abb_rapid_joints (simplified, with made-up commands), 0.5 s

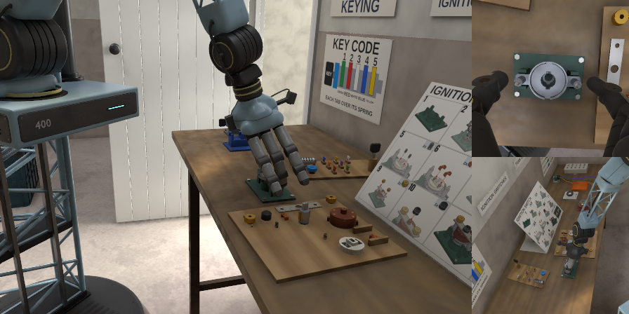R joints -7 27 14 132 33 5 31, 566 223 62, 22 24 -94, 71 -70 -1, 109, tips 0 -70 177, 30 113 166, 0 62 178, -30 116 164. Torso joints 469. Camera 887 -555 376, -44 83 -33, 88 48 3
MoveAbsJ [-6.9,27.3,14.1,132.0,33.1,5.2,30.7], v10, fine, tool0;
g_MoveTo 109.0;
Set_thumb [0.0,-70.4,176.6];
Set_index [30.3,112.6,165.9];
Set_middle [0.0,61.9,178.0];
Set_ring [-30.3,115.8,164.4];
Set_torso [468.8];

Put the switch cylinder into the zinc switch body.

MoveAbsJ [-8.7,25.2,12.1,131.8,32.7,7.5,31.6], v40, fine, tool0;
g_MoveTo 110.8;
Set_thumb [0.0,-68.9,176.2];
Set_index [30.3,124.4,157.2];
Set_middle [0.0,63.8,177.9];
Set_ring [-30.3,123.8,157.4];
